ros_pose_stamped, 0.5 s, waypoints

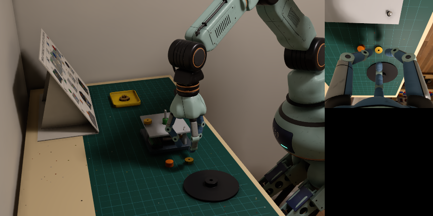R 480 296 60, -1 -1 -100, -88 47 0, 34, tips 0 -25 147, 21 12 147, -21 13 146. Base. Camera 779 1306 621, -20 -90 -40, -97 23 -3
pose: {position: {x: 0.4797, y: 0.2957, z: 0.0604}, orientation: {x: 0.514, y: -0.858, z: 0.002, w: 0.006}}
gripper: {position: 0.0336}
thumb: {thumb_x: 0.0000, thumb_y: -0.0251, thumb_z: 0.1469}
index: {index_x: 0.0211, index_y: 0.0125, index_z: 0.1469}
middle: {middle_x: -0.0212, middle_y: 0.0129, middle_z: 0.1464}
base: {forward: 0.0000, left: 0.0000, turn_left: 0.000}

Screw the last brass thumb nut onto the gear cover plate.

pose: {position: {x: 0.4805, y: 0.2998, z: 0.0471}, orientation: {x: 0.593, y: -0.805, z: -0.001, w: 0.002}}
gripper: {position: 0.0337}
index: {index_x: 0.0212, index_y: 0.0126, index_z: 0.1469}
middle: {middle_x: -0.0213, middle_y: 0.0129, middle_z: 0.1463}
